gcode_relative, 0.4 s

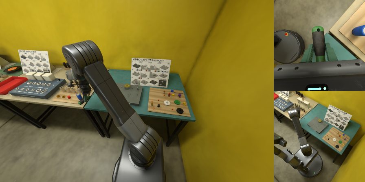R 352 511 953, -25 19 -95, 69 72 -4, 33. Base. Head 8 43. Camera -88 14 1527, 72 10 -69, 14 -99 0

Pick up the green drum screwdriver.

G91 G1 X70.3 Y-10.5 Z-28.9 A5.5 B6.3 C13.6 S0.3
